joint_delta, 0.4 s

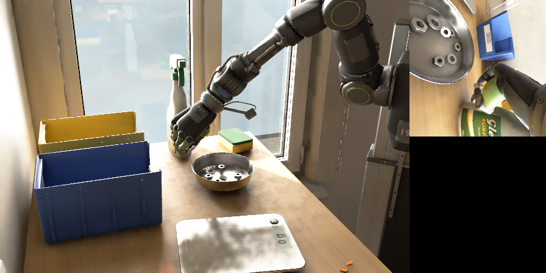R joints 150 6 -62 118 -80 30 44, 336 -522 44, -11 -41 -90, 98 -19 -3, 4, tips 18 36 97, 21 63 96, 6 50 65, -12 47 58, -25 44 53. Torso joints 717. Camera 1200 -2 530, -81 -43 -40, -47 88 0

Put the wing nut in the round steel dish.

R519443504533458494572497t501503499i501498499m500500500l500501499
